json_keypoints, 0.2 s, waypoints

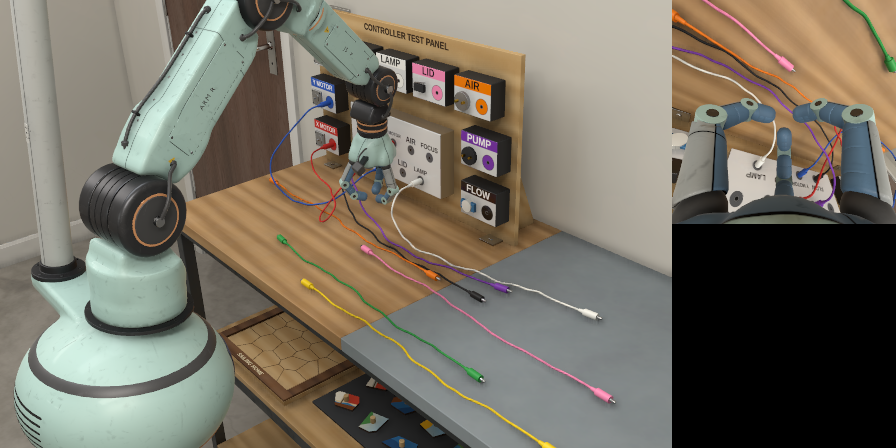R 524 105 113, 3 9 -100, -4 100 9, 23, tips 0 -19 133, 17 9 133, -17 10 133. Base. Camera -428 -1063 828, 53 72 -45, 79 -62 -7
{"arm": {"points": [520.0, 93.5, 232.1, 524.9, 83.3, 110.8, 523.2, 125.9, 114.7], "thumb": [0.0, -19.2, 132.7], "index": [17.1, 9.5, 132.7], "middle": [-16.8, 10.0, 132.9]}, "base": [0.0, 0.0, 0.000]}

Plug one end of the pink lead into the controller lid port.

{"arm": {"points": [497.9, 92.8, 218.7, 506.5, 74.6, 98.5, 489.9, 114.1, 98.9], "index": [16.5, 9.5, 133.2], "middle": [-16.7, 10.0, 132.9]}}
